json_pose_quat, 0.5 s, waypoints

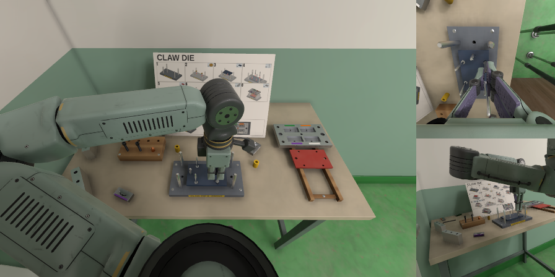R 498 -21 91, 0 0 -100, -100 0 0, 4. Base. Head 0 49. Camera 234 0 544, 66 0 -76, 0 -100 0
{"arm": {"position": [0.498, -0.021, 0.091], "rotation": [0.000, -0.706, 0.708, 0.002], "gripper": 0.004}, "base": [0.000, 0.000, 0.000], "head": [0.001, 0.856]}

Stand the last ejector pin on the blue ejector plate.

{"arm": {"position": [0.499, -0.021, 0.083], "gripper": 0.000}}
